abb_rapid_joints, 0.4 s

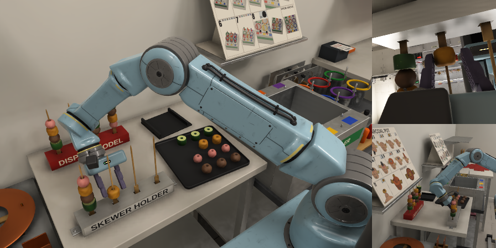R joints -30 59 5 75 -13 98 -4, 466 336 79, -65 0 -76, 0 -100 0, 39. Torso joints 574. Base. Camera -94 481 669, 67 -47 -57, -57 -82 0
MoveAbsJ [-29.6,59.2,5.1,74.7,-13.1,97.9,-3.8], vmax, fine, tool0;
g_MoveTo 38.9;
Set_torso [574.3];
Set_base [0.0,0.0,0.0];

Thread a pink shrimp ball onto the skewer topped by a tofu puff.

MoveAbsJ [-26.9,63.9,4.8,63.6,-19.5,107.4,-8.7], vmax, fine, tool0;
